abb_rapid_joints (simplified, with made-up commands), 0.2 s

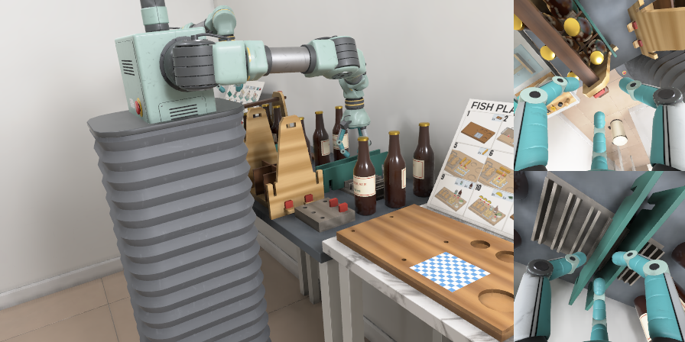R joints 87 7 -112 59 -104 82 117, 599 -50 118, 0 0 -100, 1 100 0, 42, tips 0 -29 147, 25 14 147, -25 15 147. L joints 105 70 -85 130 -116 124 -71, 347 320 348, 0 -3 -100, 0 -100 3, 63, tips 0 39 147, 34 -20 147, -34 -20 147. Torso joints 495. Base. Camera -257 -1132 538, 39 86 -31, 89 -44 -11
T_ROB_R: MoveAbsJ [87.0,7.3,-111.8,58.9,-104.4,82.1,117.3], v10, fine, tool0;
T_ROB_R: g_MoveTo 41.9;
T_ROB_R: Set_thumb [0.0,-29.0,146.6];
T_ROB_R: Set_index [24.9,14.4,146.6];
T_ROB_R: Set_middle [-25.2,14.7,146.8];
T_ROB_L: MoveAbsJ [105.5,69.9,-84.9,129.9,-116.1,124.3,-71.3], v10, fine, tool0;
T_ROB_L: g_MoveTo 62.6;
T_ROB_L: Set_thumb [0.0,38.9,146.6];
T_ROB_L: Set_index [34.3,-19.8,146.6];
T_ROB_L: Set_middle [-34.2,-19.6,146.9];
Set_torso [494.8];
Set_base [0.0,0.0,0.0];

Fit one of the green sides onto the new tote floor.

T_ROB_R: MoveAbsJ [85.8,6.9,-111.8,57.9,-104.6,81.4,117.3], v30, fine, tool0;
T_ROB_R: g_MoveTo 42.1;
T_ROB_R: Set_thumb [0.0,-29.1,146.6];
T_ROB_R: Set_index [25.0,14.4,146.6];
T_ROB_R: Set_middle [-25.4,14.7,146.8];
T_ROB_L: g_MoveTo 62.4;
T_ROB_L: Set_thumb [0.0,39.7,146.3];
T_ROB_L: Set_index [34.6,-20.4,146.6];
T_ROB_L: Set_middle [-34.7,-19.7,146.9];
Set_base [0.0,-0.1,0.0];
